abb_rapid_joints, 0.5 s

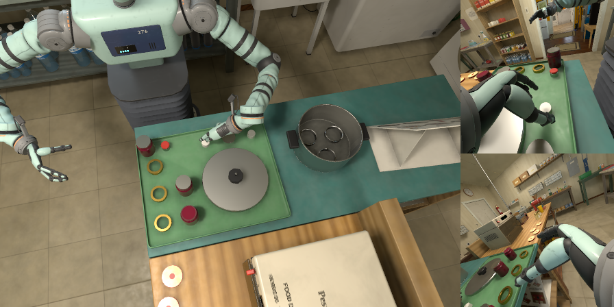R joints 3 72 0 118 120 -28 46, 461 -260 191, 14 95 -28, 99 -14 0, 81, tips 13 -10 103, 18 89 104, 3 90 105. L joints 28 53 -14 109 128 -96 17, 394 191 82, -40 -30 -86, -53 84 -5, 41, tips 12 -3 105, 13 -75 105, 5 -37 62. Torso joints 252. Base. Camera 896 135 1085, -38 11 -92, 20 98 3
T_ROB_R: MoveAbsJ [3.1,72.1,0.0,118.5,119.8,-27.5,45.5], vmax, fine, tool0;
T_ROB_R: g_MoveTo 80.6;
T_ROB_R: Set_thumb [12.7,-10.4,103.3];
T_ROB_R: Set_index [17.8,89.1,104.2];
T_ROB_R: Set_middle [3.4,89.7,105.3];
T_ROB_L: MoveAbsJ [27.9,52.9,-13.9,109.4,128.2,-95.6,17.5], vmax, fine, tool0;
T_ROB_L: g_MoveTo 40.5;
T_ROB_L: Set_thumb [12.4,-2.9,104.5];
T_ROB_L: Set_index [12.9,-75.2,105.0];
T_ROB_L: Set_middle [5.3,-36.8,62.0];
Set_torso [252.0];
Set_base [0.0,0.0,0.0];

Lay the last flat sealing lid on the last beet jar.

T_ROB_R: MoveAbsJ [3.1,72.1,0.1,118.6,119.9,-27.5,45.5], vmax, fine, tool0;
T_ROB_R: Set_thumb [12.6,-10.3,103.3];
T_ROB_R: Set_index [17.8,89.0,104.3];
T_ROB_R: Set_middle [3.4,89.6,105.3];
T_ROB_L: MoveAbsJ [31.5,56.4,-16.9,93.1,146.1,-113.6,0.7], vmax, fine, tool0;
T_ROB_L: g_MoveTo 41.0;
T_ROB_L: Set_thumb [12.5,-2.8,104.5];
T_ROB_L: Set_index [12.9,-75.3,105.0];
T_ROB_L: Set_middle [5.2,-36.8,61.6];
Set_base [0.0,-0.2,0.0];
